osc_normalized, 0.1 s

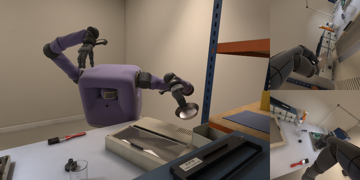R 476 9 368, 0 0 -100, 100 0 0, 83, tips 17 -11 104, 26 92 107, 7 92 107. L 485 494 198, 40 49 -77, -90 8 -42, 0, tips 17 -35 104, 26 -47 106, 7 -47 106. Camera 1187 416 390, -96 -21 -18, -21 98 2

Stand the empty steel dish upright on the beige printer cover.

[0.000, 0.000, 0.000, 0.000, 0.000, 0.000, -1.00, 0.000, 0.000, 0.000, 0.000, 0.000, 0.000, 0.000, 0.000, 0.000, -0.035, -0.022, -0.031, -0.074, -0.036, -0.082, 1.00, 0.000, 0.000, 0.000, 0.000, 0.000, 0.000, 0.000, 0.000, 0.000]
